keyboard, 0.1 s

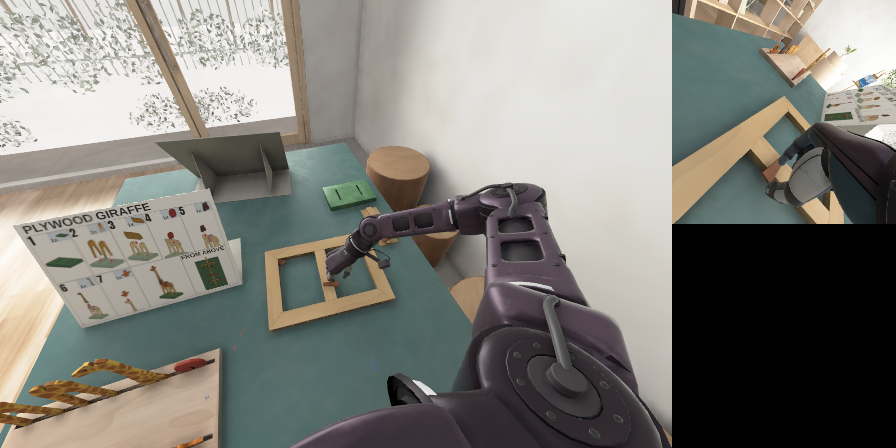R 7 590 318, -1 100 4, -94 0 -35, 14, tips 13 21 105, 13 57 106, 6 36 62, -9 34 55, -18 33 49. Base. Head -24 48. Camera 1446, 0 75 67, 100 0 0

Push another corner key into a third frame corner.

> k1 e4
